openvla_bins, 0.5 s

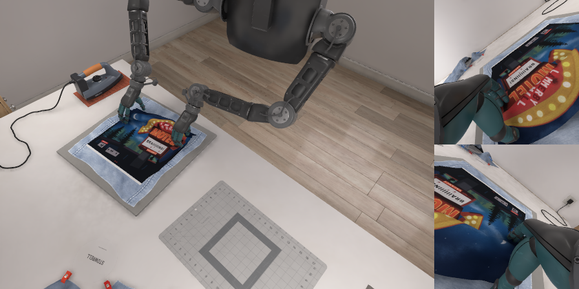R -393 -143 1361, -2 65 76, -61 60 -52, 96, tips 15 -8 124, 21 106 124, 3 108 125, -12 107 122. L -155 -30 1264, -3 67 74, 60 -57 55, 54, tips 15 -12 124, 21 -81 125, 4 -81 125, -12 -82 122. Base. Camera 986, 1 -64 -77

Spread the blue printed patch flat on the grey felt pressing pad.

132 125 131 129 129 127 255 128 124 127 129 128 128 128 127 128 128 128 128 128 128 128 128 128 128 142 127 129 128 128 128 128 128 128 128 128 128 128 128 128 128
